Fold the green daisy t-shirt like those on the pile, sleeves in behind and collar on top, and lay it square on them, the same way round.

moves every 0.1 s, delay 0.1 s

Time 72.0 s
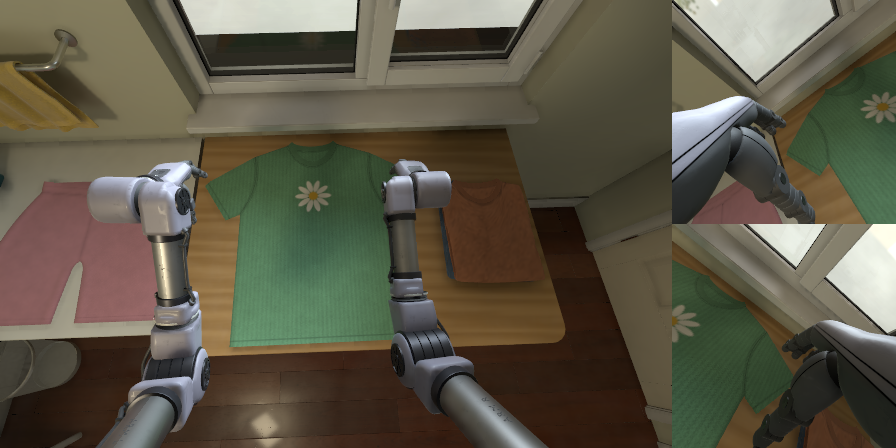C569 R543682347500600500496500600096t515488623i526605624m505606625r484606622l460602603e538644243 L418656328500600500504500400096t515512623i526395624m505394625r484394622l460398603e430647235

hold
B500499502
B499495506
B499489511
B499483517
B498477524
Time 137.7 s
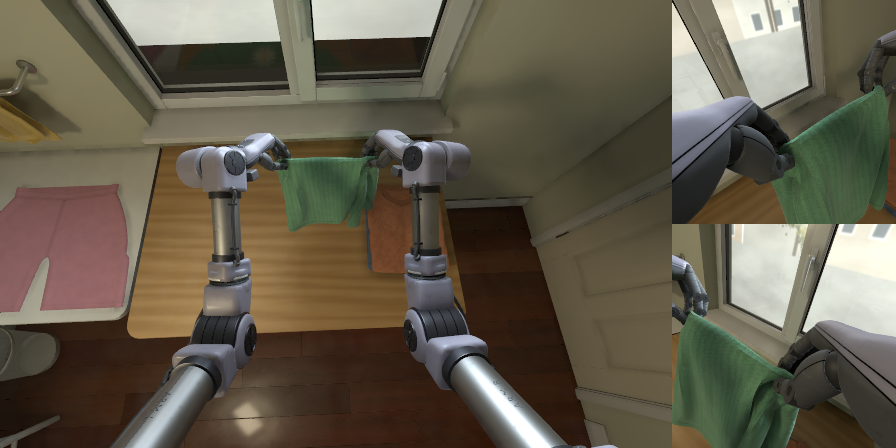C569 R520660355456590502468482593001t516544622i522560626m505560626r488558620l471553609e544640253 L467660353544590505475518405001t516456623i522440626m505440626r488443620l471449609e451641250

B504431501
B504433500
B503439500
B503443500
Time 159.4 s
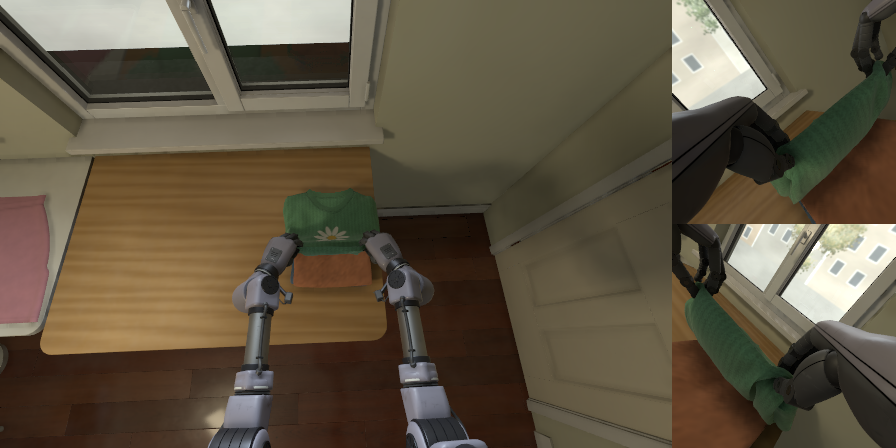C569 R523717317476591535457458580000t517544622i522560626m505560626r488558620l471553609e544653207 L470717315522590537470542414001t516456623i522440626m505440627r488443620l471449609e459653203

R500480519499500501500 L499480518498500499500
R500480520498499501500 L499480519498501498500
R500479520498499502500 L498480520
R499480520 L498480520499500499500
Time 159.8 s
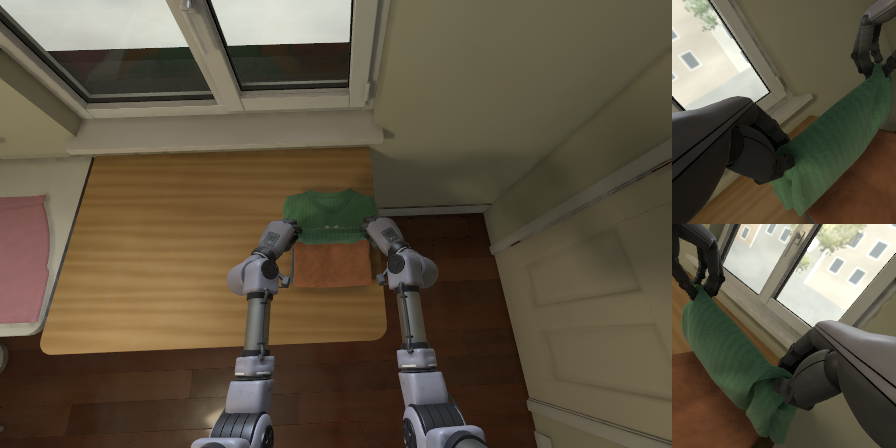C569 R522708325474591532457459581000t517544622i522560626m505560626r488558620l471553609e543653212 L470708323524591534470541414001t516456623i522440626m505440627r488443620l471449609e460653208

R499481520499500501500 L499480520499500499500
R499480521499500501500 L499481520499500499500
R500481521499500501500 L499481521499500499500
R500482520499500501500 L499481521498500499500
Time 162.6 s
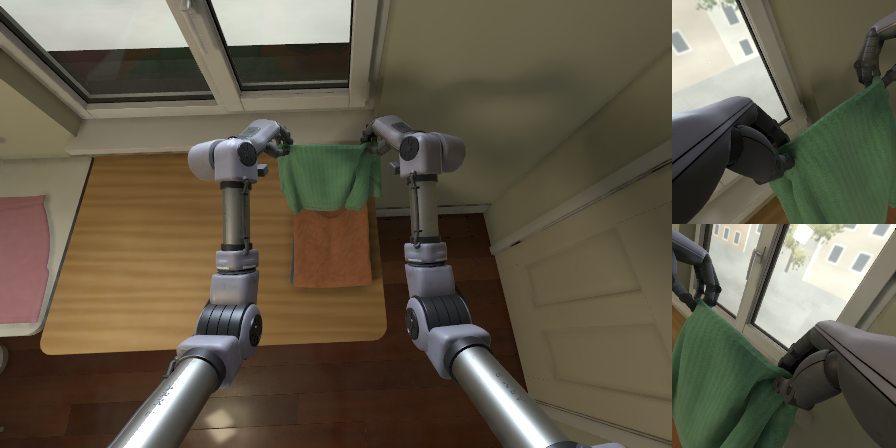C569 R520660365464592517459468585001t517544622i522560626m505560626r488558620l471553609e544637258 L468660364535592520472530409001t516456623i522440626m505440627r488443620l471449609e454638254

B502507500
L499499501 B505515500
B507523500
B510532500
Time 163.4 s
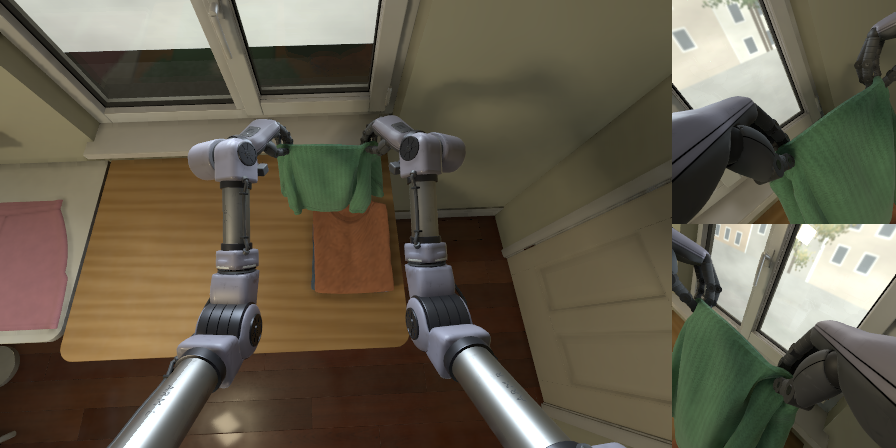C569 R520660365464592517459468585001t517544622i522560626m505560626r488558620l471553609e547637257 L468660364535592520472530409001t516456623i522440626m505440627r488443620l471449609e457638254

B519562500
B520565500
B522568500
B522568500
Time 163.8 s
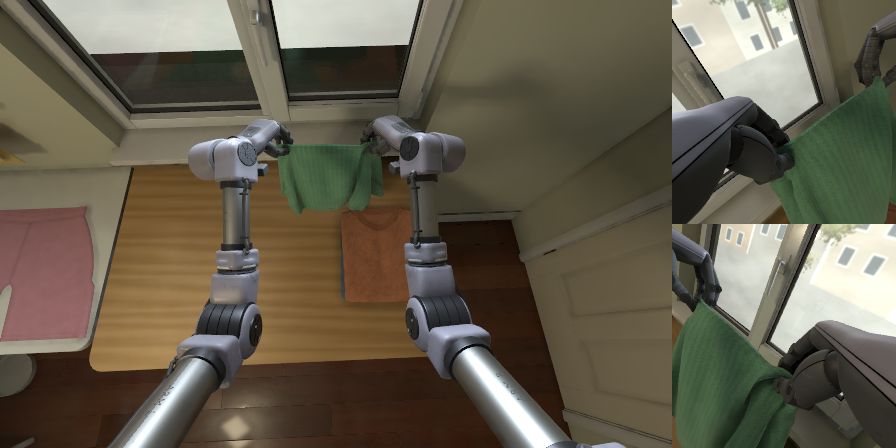C569 R520660365464592517459468585001t517544622i522560626m505560626r488558620l471553609e548637257 L467660364535592520472530409001t516456623i522440626m505440627r488443620l471449609e457638253

B522569500
B522570500
B522568500
B521565500
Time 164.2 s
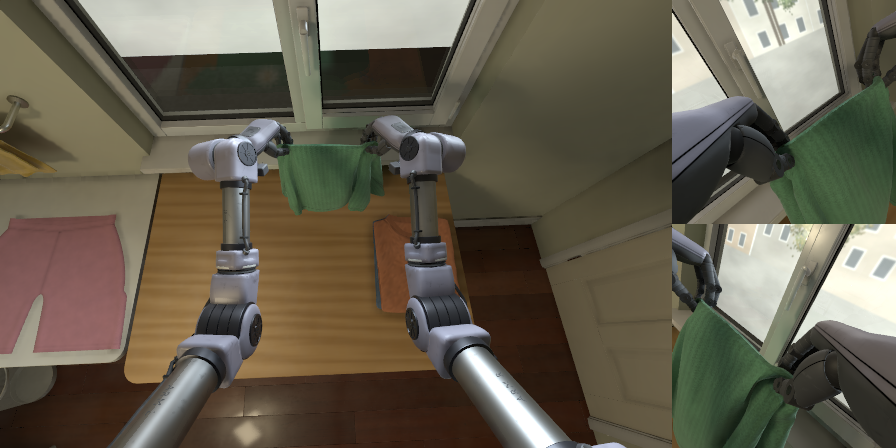C569 R520660365464592517459468585001t517544622i522560626m505560626r488558620l471553609e548637257 L467660364535592520472530409001t516456623i522440626m505440627r488443620l471449609e457638253

B520563500
B519560500
B517555500
B515548500
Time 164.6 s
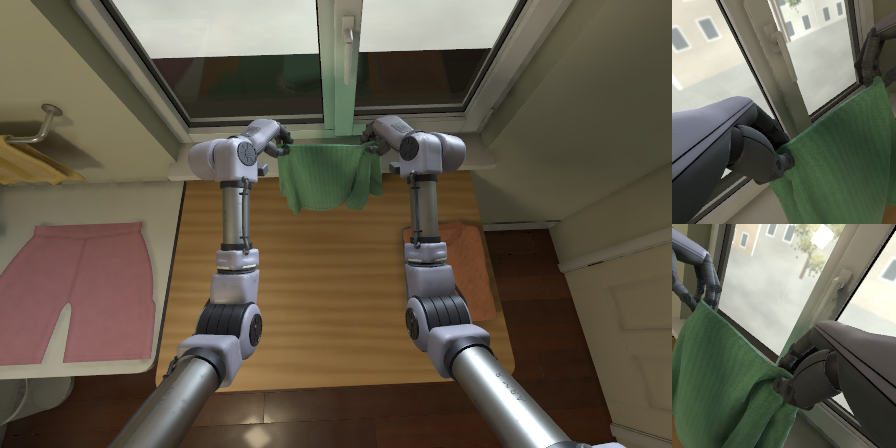C569 R520660365464592517459468585001t517544622i522560626m505560626r488558620l471553609e547637257 L467660364535592520472530409001t516456623i522440626m505440627r488443620l471449609e457638254

R501500500 B514542500
B511534500
B509527500
B506519500
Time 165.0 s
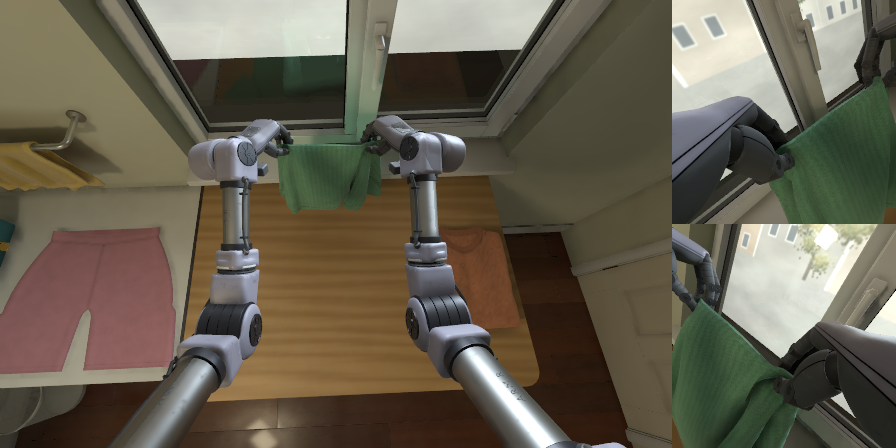C569 R520660366464592517459468585001t517544622i522560626m505560626r488558620l471553609e546637258 L467660364535592520472530409001t516456623i522440626m505440627r488443620l471449609e455638254

B504511500
hold
hold
B500500500
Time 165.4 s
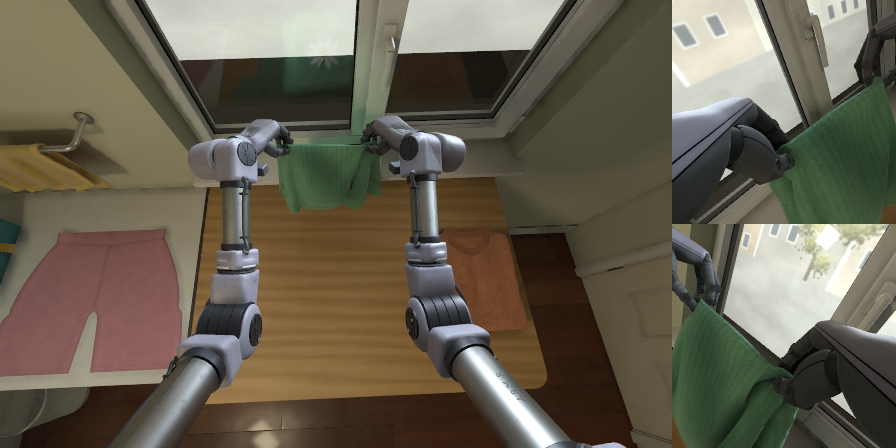C569 R520660366464592517459468585001t517544622i522560626m505560626r488558620l471553609e544637258 L467660364535592520472530409001t516456623i522440626m505440627r488443620l471449609e454638254

hold
R500505500e500505500 L499505500e500505500
R500513500e500513500 L500513500e500513500
R500522500e500520500 L500522500e500520500
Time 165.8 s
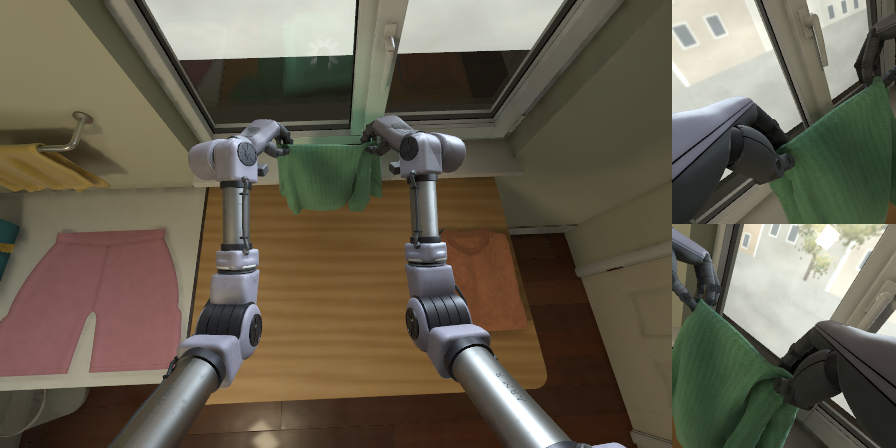C569 R520660366464592517459468585001t517544622i522560626m505560626r488558620l471553609e544637258 L467660364535592520472530409001t516456623i522440626m505440627r488443620l471449609e454637254

R500525500e500523500 L500525500e500523500
R500524500e500522499 L500525500e500522499
R500522500e500521500 L500522500e500521500
R500516500e500520501 L500516500e500520501
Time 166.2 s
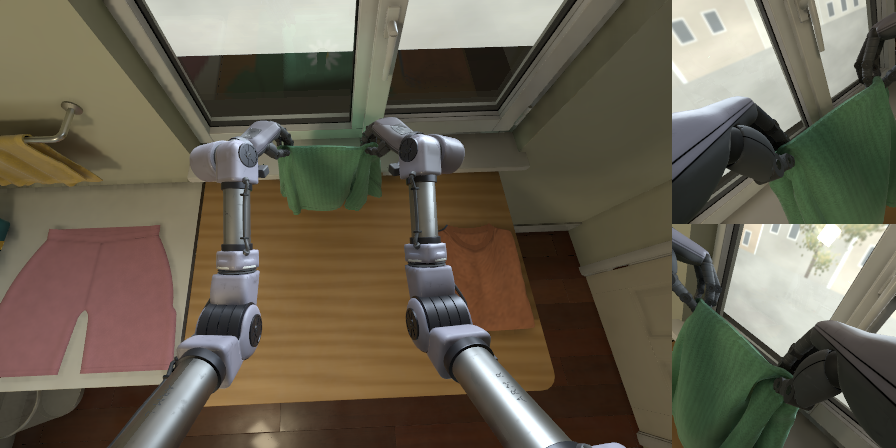C569 R520662366464592517459468585001t517544622i522560626m505560626r488558620l471553609e544636258 L468662364535592520472530409001t516456623i522440626m505440627r488443620l471449609e454637254

R500507500e500514501 L500507500e500514501
hold
R500499501
hold
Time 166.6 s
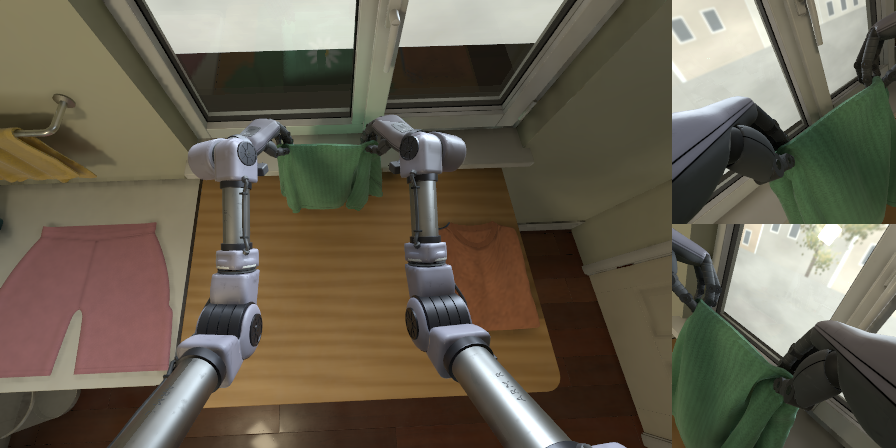C569 R520660365464592517459468585001t517544622i522560626m505560626r488558620l471553609e544637258 L468660364535592520472530409001t516456623i522440626m505440627r488443620l471449609e454637254

hold
hold
hold
hold
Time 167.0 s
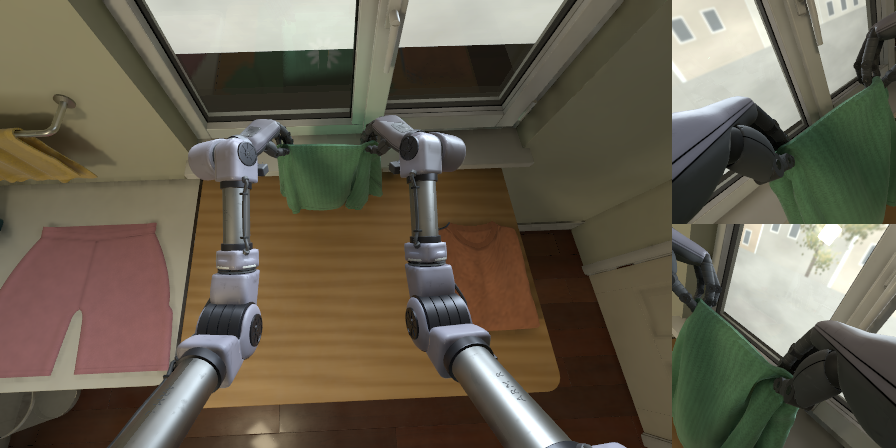C569 R520660366464592517459468585001t517544622i522560626m505560626r488558620l471553609e544637258 L468660364535592520472530409001t516456623i522440626m505440627r488443620l471449609e454638254

hold
hold
hold
hold
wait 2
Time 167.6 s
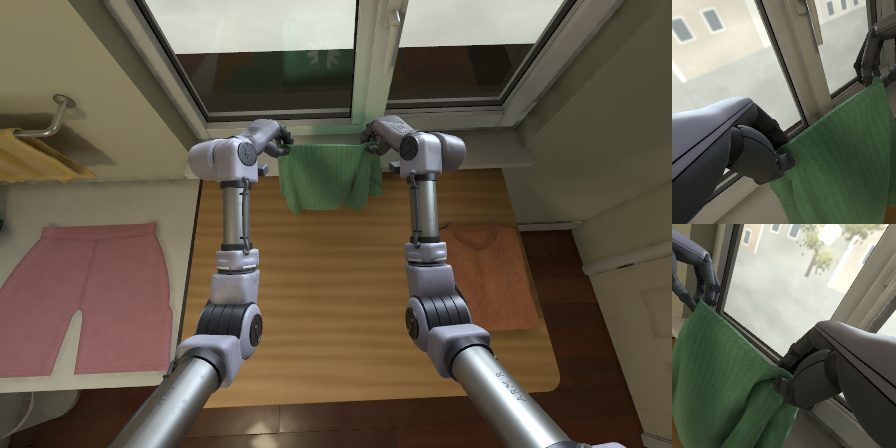C569 R520660366464592517459468585001t517544622i522560626m505560626r488558620l471553609e544637258 L468660364535592520472530409001t516456623i522440626m505440627r488443620l471449609e454638254

hold
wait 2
R500502508500500499500 L500502508500500501500
R500505515 L500505516
R501508522501500498500 L500508522501500502500
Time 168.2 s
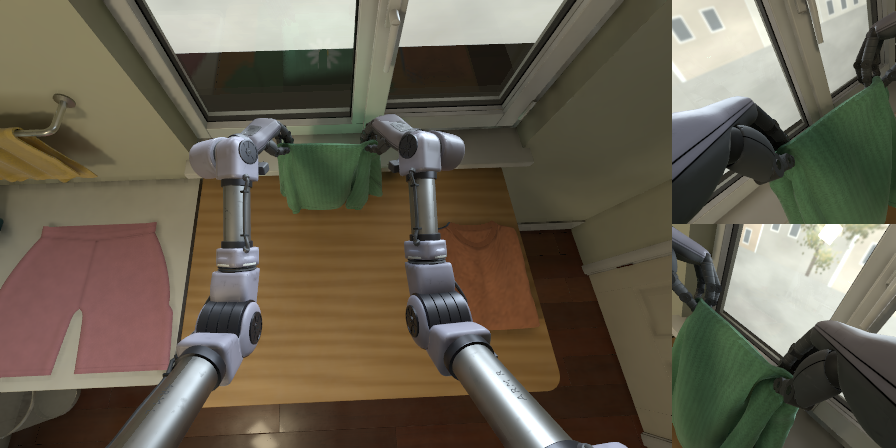C569 R520660366464592517459468585001t517544622i522560626m505560626r488558620l471553609e544637259 L468660364535592519472530409001t516456623i522440626m505440627r488443620l471449609e454637255

R501513521501500498500 L500514520501499502500
R501519514 L501519513501499502500
R501522505501500499500 L501522505502500501500
R501523495502501499500 L501522496
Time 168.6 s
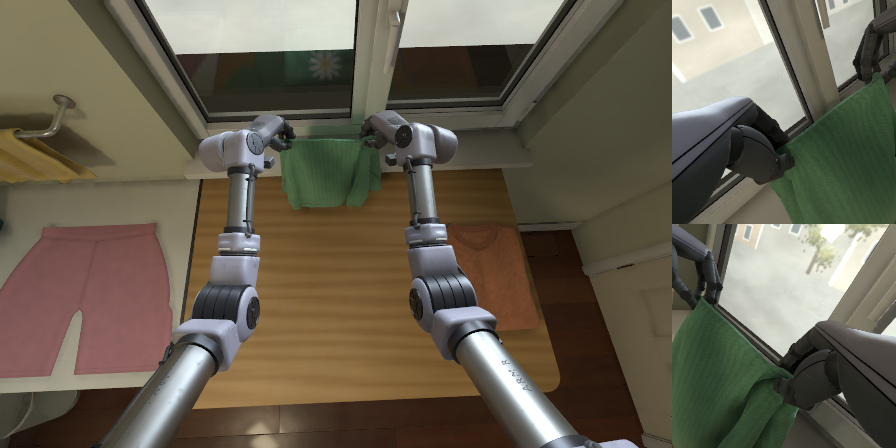C569 R520667375466592518458468585001t517544622i522560626m505560626r488558620l471553609e545632266 L468667373532592521471530409001t516456623i522440626m505440627r488443620l471449609e453632261

R501521489503501500500 L500521489502500501500
R500516482502500500500 L500515483502499501500
R501511477502500499500 L501512477502499501500
R501509472502500499500 L501509472502500501500
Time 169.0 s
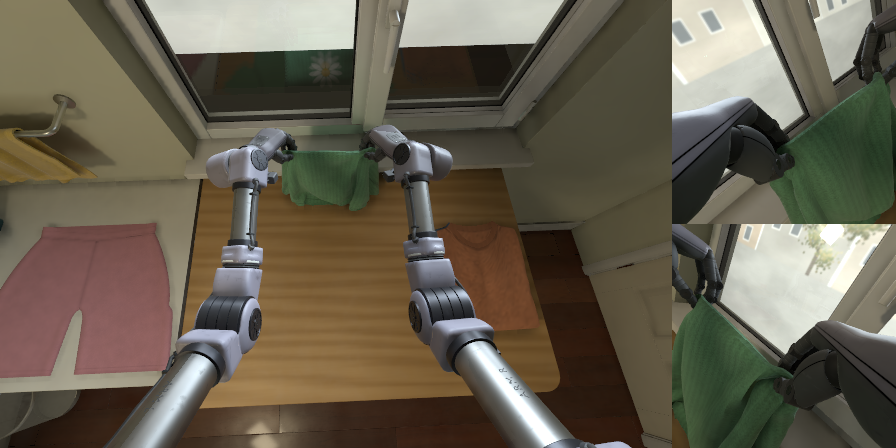C569 R521675370467592521458466584001t517544622i522560626m505560626r488558620l471553609e545636261 L468674368531592523472533410001t516456623i522440626m505440627r488443620l471449609e454636257

R501508470 L501508469502500501500
R501508471501500499500 L501508470
R501509473501500500500 L501510473501500500500
R501510474502500500500 L501510475502500500500
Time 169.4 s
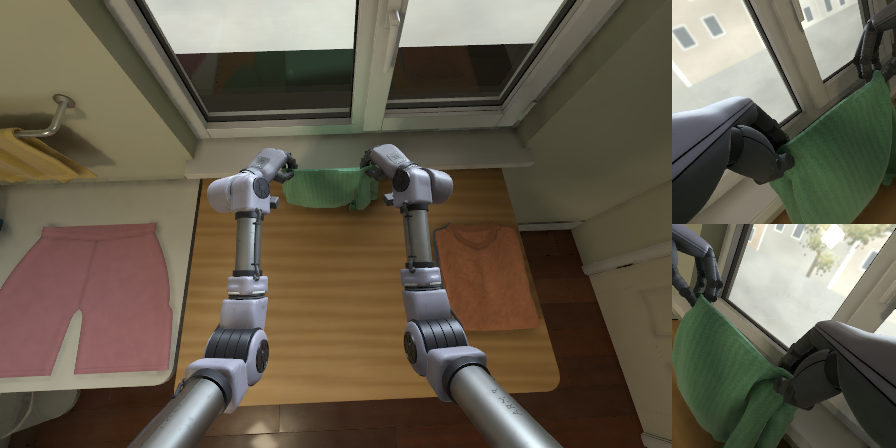C569 R521678357468592523458465583001t517544622i522560626m505560626r488558620l471553609e544643248 L468678355530592526471534411001t516456623i522440626m505440627r488443620l471449609e456644244

R502511475 L502511475
R501512475501500500500 L501512474501500500500
R501513475501500500500 L501513475501500500500
R501513476501500500500 L501513476501500500500
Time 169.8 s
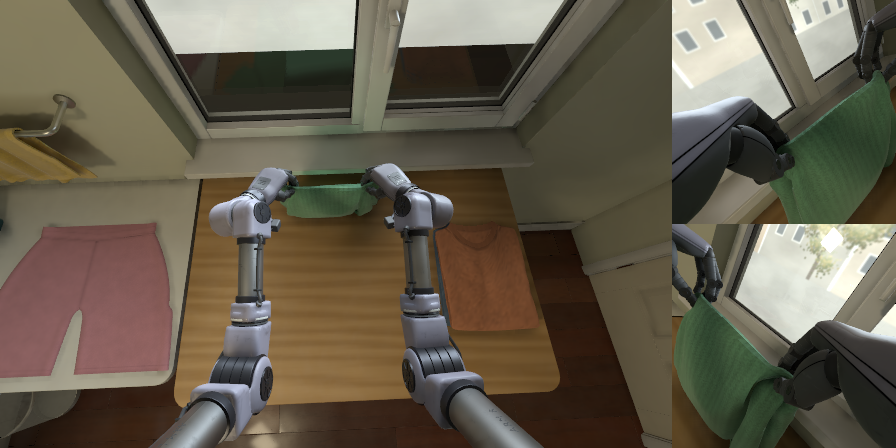C569 R522683347468591525458463583001t517544622i522560626m505560626r488558620l471553609e543648237 L469683345530591528471536411001t516456623i522440626m505440627r488443620l471449609e458648232

R501514476501500500500 L501513477501500500500
R501514477501500500500 L501514477
R501515477501500500500 L501515477502500500500
R501515478502500500500 L501516478
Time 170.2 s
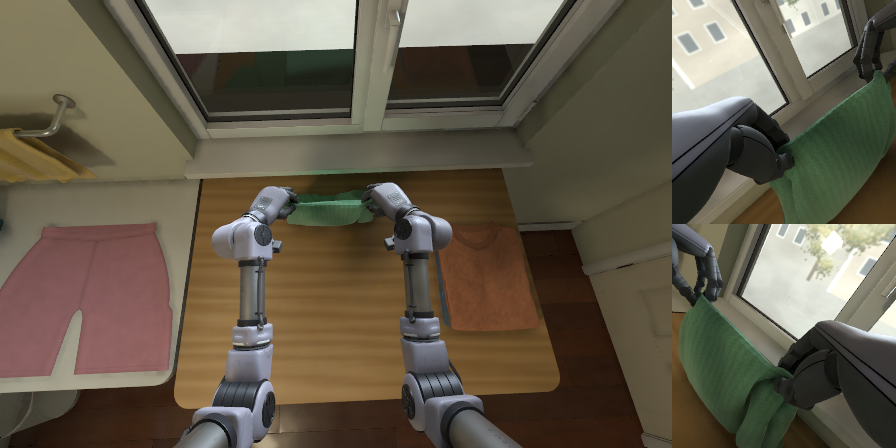C569 R522689337468591527458461582001t517544622i522560626m505560626r488558620l471553609e543651226 L470689335530591529472538412001t516456623i522440626m505440627r488443620l471449609e460651222

R501516478 L500516478501500500500
R501517478501500500500 L501517478501500501500
R501517478501500500500 L501517478502500501500
R501518478502500499500 L501518478
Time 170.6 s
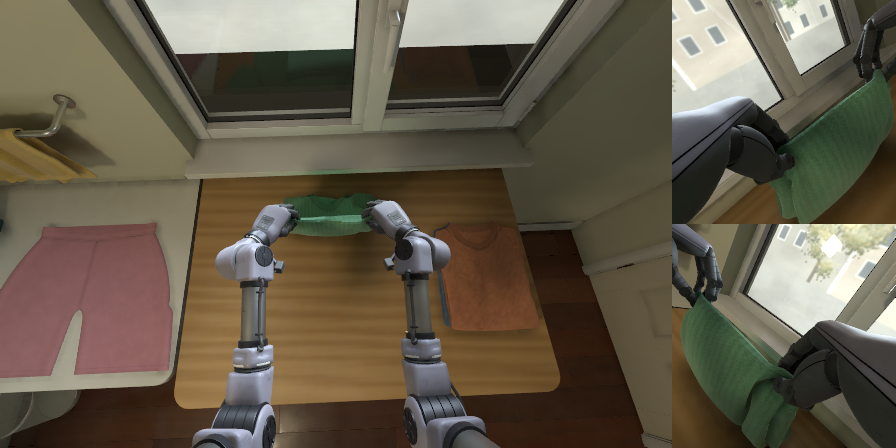C569 R523696328469590529458460581000t517544622i522560626m505560626r488558620l471553609e543652216 L470696326529591531471539413001t516456623i522440626m505440627r488443620l471449609e460652212

R501518479 L500518479501500500500
R501518479501500500500 L501519479502500501500
R502519479501500500500 L501519479
R501520479502500499500 L501520479501500500500
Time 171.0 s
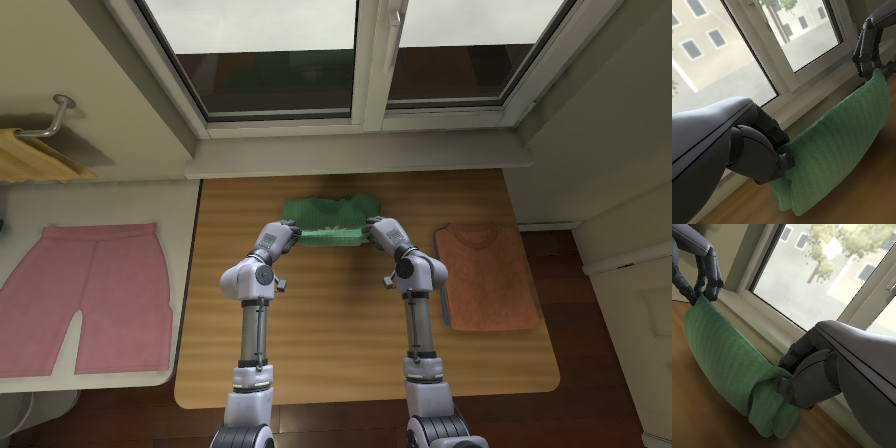C569 R523703319469590531458458580000t517544622i522560626m505560626r488558620l471553609e544653208 L470703317528590534471541414001t516456623i522440626m505440627r488443620l471449609e460653204

R501519481 L500519481502500500500
R501519481502500500500 L500519481502500501500
R501520480502501500500 L501519481
R501520481 L501520481501500500500
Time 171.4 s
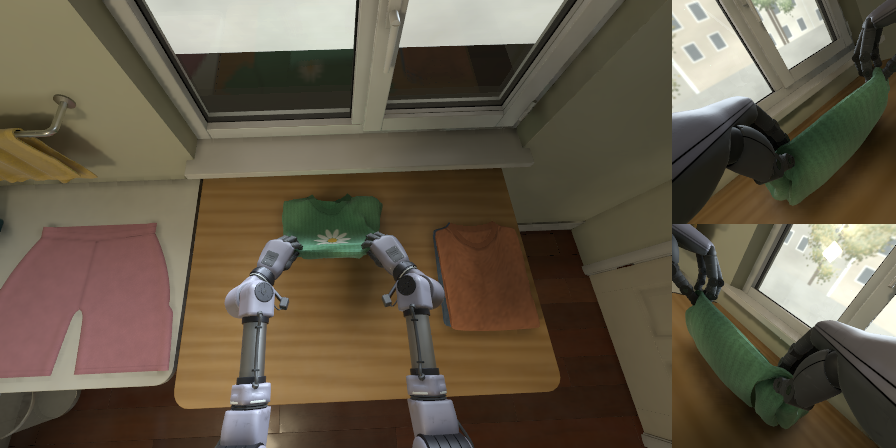C569 R524711310470589533458456579000t517544622i522560626m505560626r488558620l471553609e546653201 L471711308527589536471543415001t516456623i522440626m505440627r488443620l471449609e459652197

R500521481501500499500 L501521481502500500500
R501521482502500499500 L501521481502499501500
R501522482 L501521482502499501500
R502522484501500500500 L500522483
